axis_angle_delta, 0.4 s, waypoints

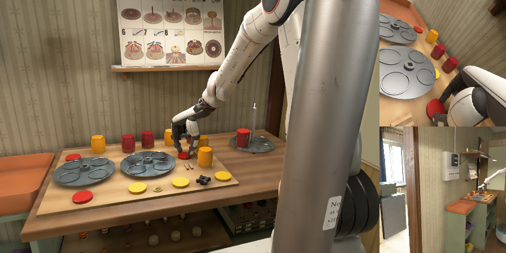R 652 67 41, 0 0 -100, 81 59 0, 14, tips 22 42 176, 22 91 178, 9 62 90, -14 59 80, -31 59 73. Base. Camera -219 321 443, 90 -28 -32, -30 -96 1

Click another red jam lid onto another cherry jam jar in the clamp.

position: 0.5 -0.8 5.1; rotation: -0.04 0.00 -1.00 1.6; gripper: 0.0; thumb: 0.0 0.5 -0.1; index: 0.0 -0.5 -0.1; middle: 0.0 0.2 -0.1; ring: 0.0 0.2 -0.1; little: 0.0 0.0 -0.1
